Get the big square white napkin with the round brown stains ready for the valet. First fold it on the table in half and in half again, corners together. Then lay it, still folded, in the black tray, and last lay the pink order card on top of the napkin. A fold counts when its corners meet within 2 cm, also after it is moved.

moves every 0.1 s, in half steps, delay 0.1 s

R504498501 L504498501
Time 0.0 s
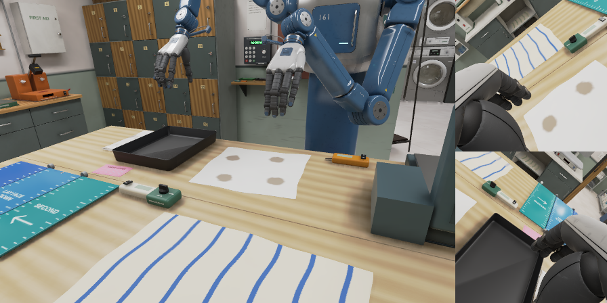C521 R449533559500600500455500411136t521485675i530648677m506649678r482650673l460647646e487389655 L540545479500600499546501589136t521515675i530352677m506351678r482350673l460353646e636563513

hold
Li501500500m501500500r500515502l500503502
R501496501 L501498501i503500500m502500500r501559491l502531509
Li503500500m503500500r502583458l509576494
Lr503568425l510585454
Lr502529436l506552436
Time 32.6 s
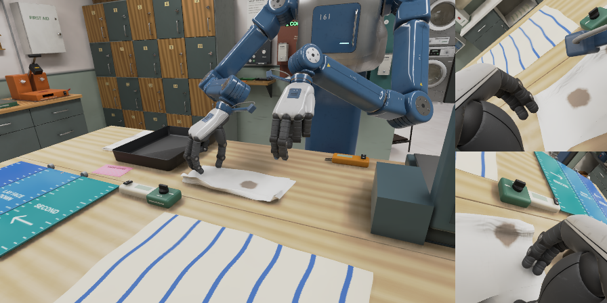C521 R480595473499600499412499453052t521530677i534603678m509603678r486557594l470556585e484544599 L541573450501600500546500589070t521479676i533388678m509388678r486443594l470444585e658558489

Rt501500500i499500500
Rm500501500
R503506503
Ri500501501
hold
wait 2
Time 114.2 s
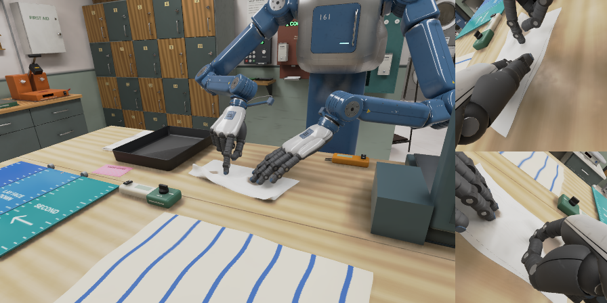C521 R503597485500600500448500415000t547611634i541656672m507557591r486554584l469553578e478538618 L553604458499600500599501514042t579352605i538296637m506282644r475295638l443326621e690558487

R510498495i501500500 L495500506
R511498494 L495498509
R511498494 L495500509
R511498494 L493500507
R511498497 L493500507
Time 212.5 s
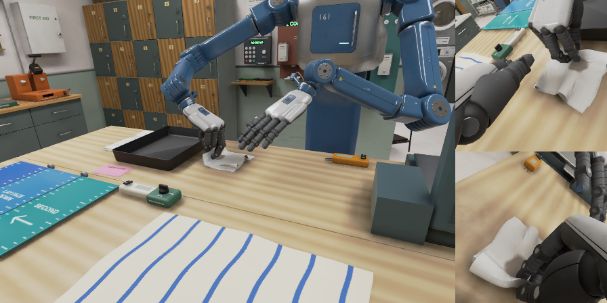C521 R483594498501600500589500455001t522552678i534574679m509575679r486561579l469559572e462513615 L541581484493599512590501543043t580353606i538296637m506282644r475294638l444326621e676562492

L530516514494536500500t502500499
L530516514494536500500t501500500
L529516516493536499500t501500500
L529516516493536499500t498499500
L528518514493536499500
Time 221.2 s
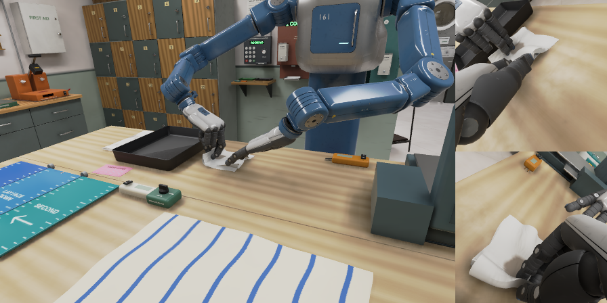C521 R483594498501600500589500455001t522552678i534574679m509575679r486561579l469559572e462513615 L530598446501600500569499427042t579353605i538296637m506282645r475294638l444326620e648530464

L500516503
L501514501
L501514501
L503514503
L504514504
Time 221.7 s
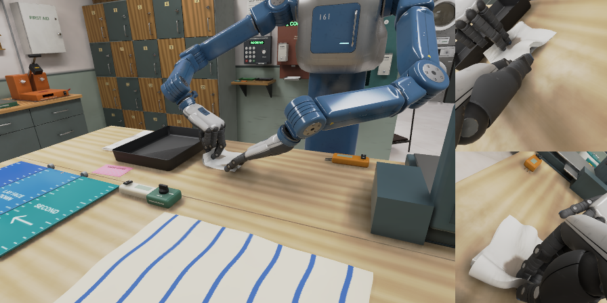C521 R483594498500600500589500455001t522552678i534574679m509575679r486561579l469559572e462513615 L529603447501600499569499427042t579353605i538296637m506282645r475294638l444326620e646532466

L504508501
L504502501
L504500501500500500500
hold
Lm501502502
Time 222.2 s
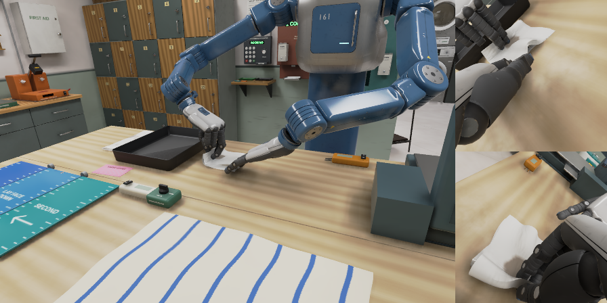C521 R483594498500600500589500455001t522552678i534574679m509575679r486561579l469559572e462513615 L529605447500600500569500427043t579353605i538296637m506281644r475294638l444326620e647533467

L501498501
hold
Lm501502502
Lm501502502
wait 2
L504500501
L504502501
Lm500502503
L501500501m500503503
Lm500503504
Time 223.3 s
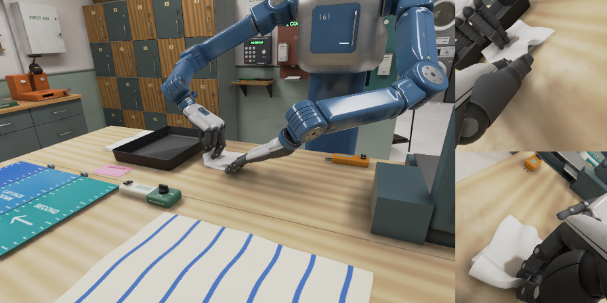C521 R483594498500600500589500455001t522552678i534574679m509575679r486561579l469559572e462513615 L529605447499600500569501427043t579353605i538296637m506281643r475294638l444326620e647533467

hold
hold
R503496500t500512496i499495498m499495497l500500501 Lm500503503
R503492500t499511497m500495498r500500502l501499502
Rt499510497i499496498m500496498r500499504l501499503 Lm500503503
Rt499509498i499496499r500498505l501498504
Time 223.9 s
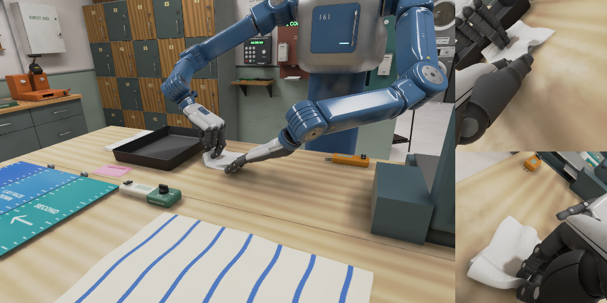C521 R483593498500600500589500455001t522552678i534574679m509575679r486560581l469559573e462513615 L529605447499600501569501427042t579353605i538296637m506282644r475294638l444326620e647533467

Rr500498504l501499504
Ri499496499r500499504l501499504
Rt499508498r500499503
Rr500500503l501499502
Rm499497499l500499502
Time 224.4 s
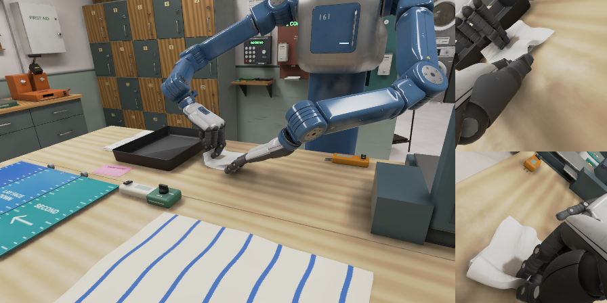C521 R483593498500600500589500455001t522552678i534574679m509575679r486558588l470557580e462513615 L529605447499600500569501427042t579353605i538296637m506282644r475294638l444326620e647533467

Rr500500502
Lm500503504
Rl501500501
Rr500500501
hold
hold
R503498500
Lm500504503
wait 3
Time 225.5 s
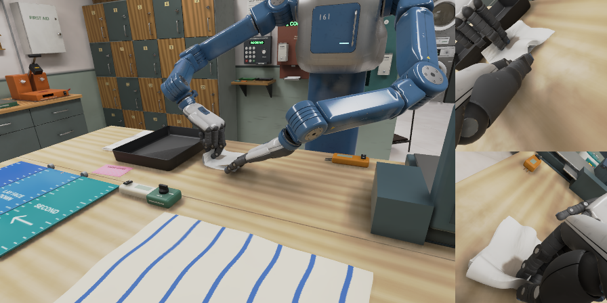C521 R483593498500600500589500455001t522552678i534574679m509576679r486558590l470556582e462513615 L529605447499600501569501427042t579353605i538296637m506283645r475294638l444326620e647533467

R502498504
R500498506 Lm499503504
R497496506
R496496507
R496498507 Lm500503504
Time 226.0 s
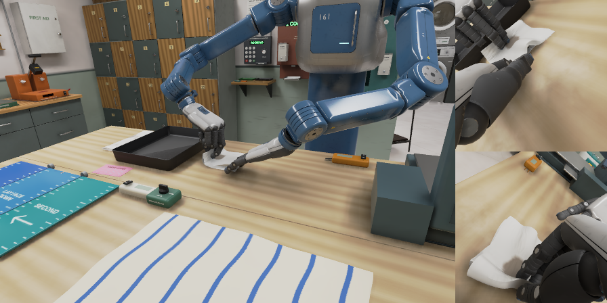C521 R482593498500600500589500455001t522552678i534574679m509576679r486558590l470556582e462513615 L529605447499600501569501427042t579353605i538296637m506282645r475294638l444326620e647533467

R497498506
R499498504
hold
hold
Lm500502503
hold
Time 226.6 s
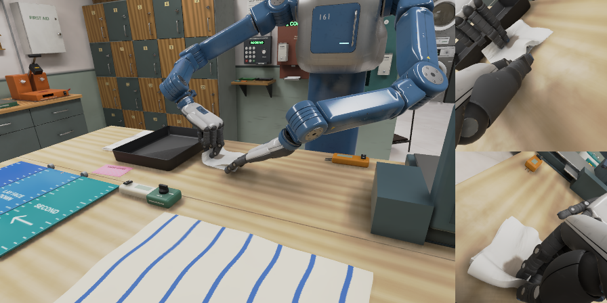C521 R482593499500600500589500455001t522552678i534574679m509576679r486558590l470556582e462512616 L529605447499600501569501427042t579353605i538296637m506282645r475294638l444326620e647533467

hold
hold
R502498504 Lm500503502
R499498504
R497498506
R496496507
